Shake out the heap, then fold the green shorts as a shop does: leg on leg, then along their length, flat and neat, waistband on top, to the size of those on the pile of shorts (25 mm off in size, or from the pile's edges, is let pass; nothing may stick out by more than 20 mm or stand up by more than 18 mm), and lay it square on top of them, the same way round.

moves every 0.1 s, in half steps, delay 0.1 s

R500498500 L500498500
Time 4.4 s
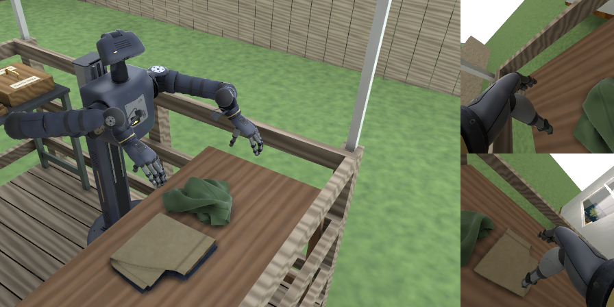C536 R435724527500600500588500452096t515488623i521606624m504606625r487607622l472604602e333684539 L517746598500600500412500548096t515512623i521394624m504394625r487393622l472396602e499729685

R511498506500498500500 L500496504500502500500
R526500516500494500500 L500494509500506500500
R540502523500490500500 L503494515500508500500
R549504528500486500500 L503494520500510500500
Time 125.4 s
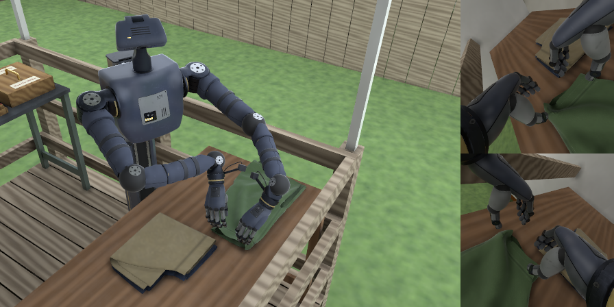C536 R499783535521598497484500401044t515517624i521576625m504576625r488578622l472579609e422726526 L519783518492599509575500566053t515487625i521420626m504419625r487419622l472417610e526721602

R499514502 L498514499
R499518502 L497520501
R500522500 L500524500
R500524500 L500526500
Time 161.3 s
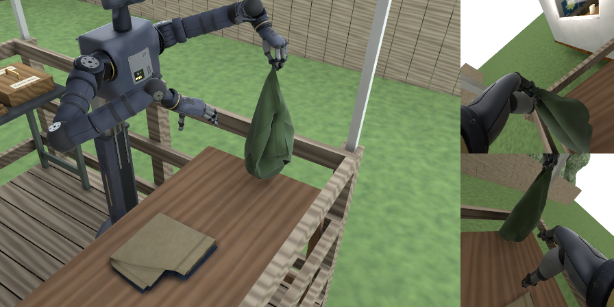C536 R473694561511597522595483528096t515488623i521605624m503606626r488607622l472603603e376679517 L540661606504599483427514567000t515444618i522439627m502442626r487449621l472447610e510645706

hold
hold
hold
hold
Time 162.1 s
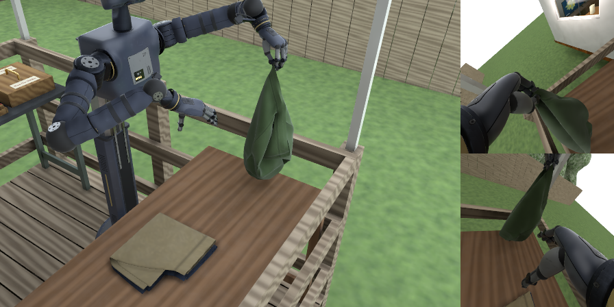C536 R474694561511597522595483528096t515488623i521605624m503606626r488607622l472603603e376679517 L540661606504599484427514567000t515444618i522439627m502442626r487449621l472447610e510645706

hold
hold
hold
hold
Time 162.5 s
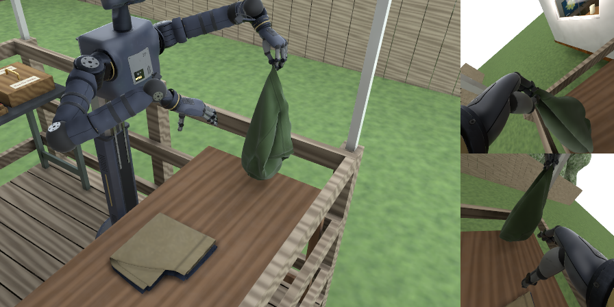C536 R474694561511597522595483528096t515488623i521605624m503606626r488607622l472603603e376679517 L540661606504599483427514567000t515444618i522439627m502442626r487449621l472447610e510645706

hold
hold
hold
hold
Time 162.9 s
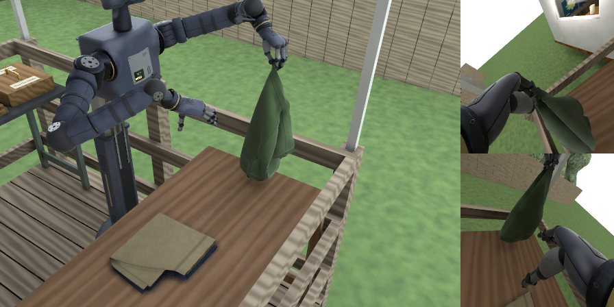C536 R474694561511597522595483528096t515488623i521605624m503606626r488607622l472603603e376679517 L540661606504599484427514567000t515444618i522439627m502442626r487449621l472447610e510645706

hold
hold
hold
hold
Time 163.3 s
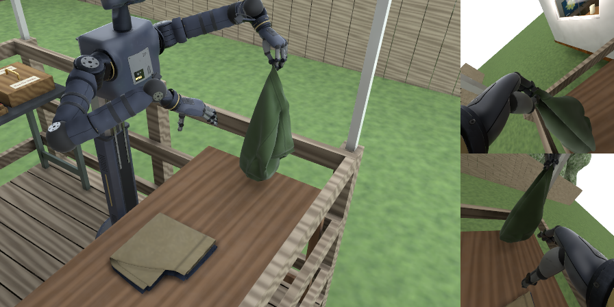C536 R474694561511597522595483528096t515488623i521605624m503606626r488607622l472603603e376679517 L540661606504599483427514567000t515444618i522439627m502442626r487449621l472447610e510645706

hold
hold
hold
hold
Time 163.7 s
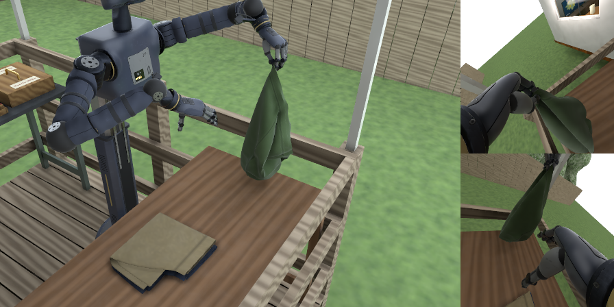C536 R474694561511597522595483528096t515488623i521605624m503606626r488607622l472603603e376679517 L540661606504599483427514567000t515444618i522439627m502442626r487449621l472447610e510645706

hold
hold
hold
hold
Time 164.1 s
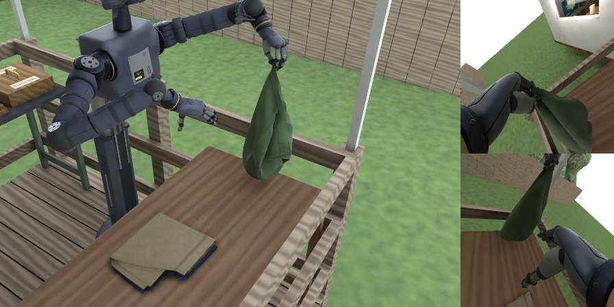C536 R474694561511597522595483528096t515488623i521605624m503606626r488607622l472603603e376679517 L540661606504599484427514567000t515444618i522439627m502442626r487449621l472447610e510645706

hold
hold
hold
hold
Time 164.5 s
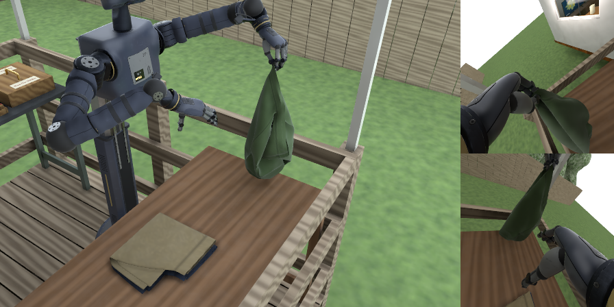C536 R474694561511597522595483528096t515488623i521605624m503606626r488607622l472603603e376679517 L540661606504599484427514567000t515444618i522439627m502442626r487449621l472447610e510645706

hold
hold
R500498500500502500500 L498496499500502500500
R500498500501502498500
R497498501503502499500 L497496501500502500500
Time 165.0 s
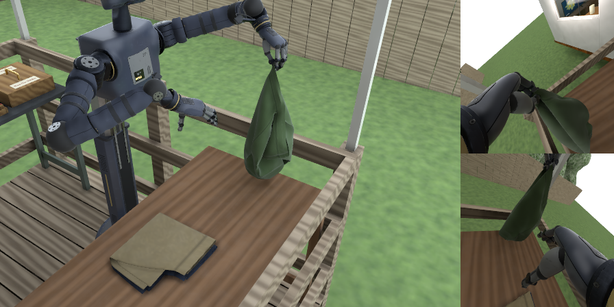C536 R474694561512597522595483527096t515488623i521605624m503606626r488607622l472603603e375679517 L540661606504599484427514567000t515444618i522439627m502442626r487449621l472447610e510645706

R497498501503502499500
R498498499503502499500 L497494501500504500500
R498498499504504500500
R500498500505504498500 L498496499498504499500
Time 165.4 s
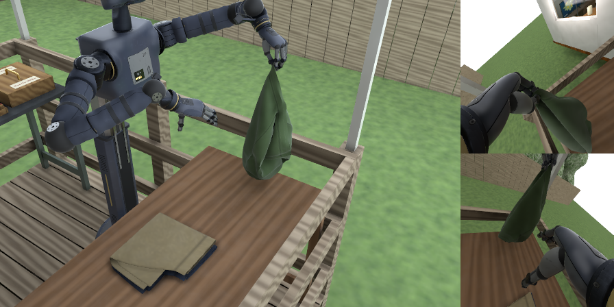C536 R473694561513596524595481525096t515488623i521605624m503606626r488607622l472603603e374680517 L540661606503599484429514569000t515444618i522439627m502442626r487449621l472447610e510645706

R499500502505504498500 L498496499499506497500
R497500501505506498500 L497496501501506498500
R498498499505506498500 L497494501500506500500
R498498499505506498500 L497494501500508500500
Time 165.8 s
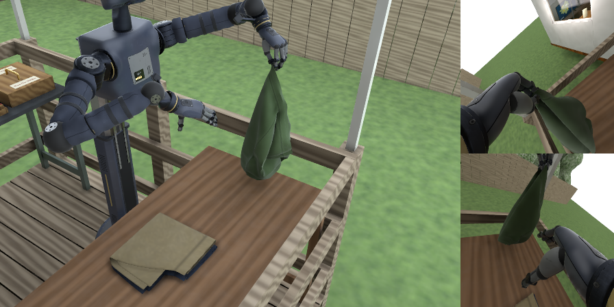C536 R473694561515595527596479520096t515488623i521605624m503606626r488607622l472603603e372680517 L540661606503599483432514572000t515444618i522439627m502442626r487449621l472447610e510646706

R498498499507506499500 L498496499500508500500
R498500499507506499500 L496496498500508500500
R498500499508506497500 L496494500500508500500
R497500501508508497500 L496494500501508498500
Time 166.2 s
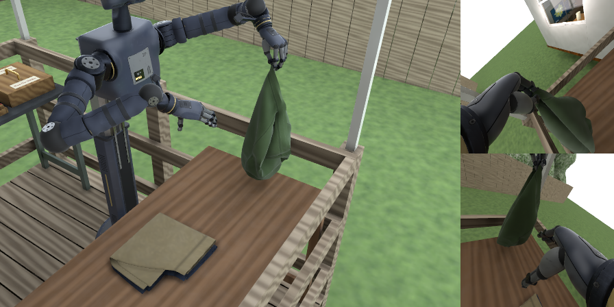C536 R473695561517593531596478515096t515488623i521605624m503606626r488607622l472603603e370680517 L539661605502599483436514576000t515444618i522439627m502442626r487449621l472447610e510646706

R497498501510508498500 L496494500499510497500
R497498501510508498500 L496494500498510499500
R498500499511508497500 L498494499500510500500
R498500499511508497500 L498494499500510500500
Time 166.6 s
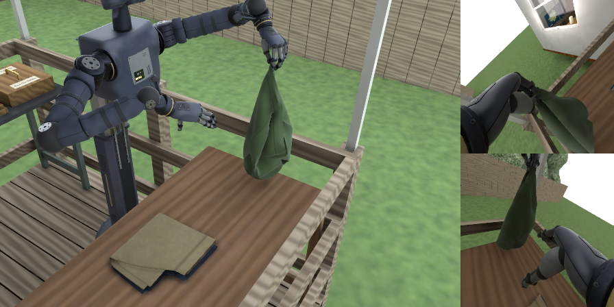C536 R473695561520591537597475507096t515488623i521605624m503606626r488607622l472603603e366680517 L538660605502599483442515580000t515444618i522439627m502442626r487449621l472447610e510647706

R496500498510510498500 L496496498501512498500
R497500501510510498500 L496494500501512498500
R497500501511510497500 L494494499500512500500
R498500499511510497500 L496494500500512500500
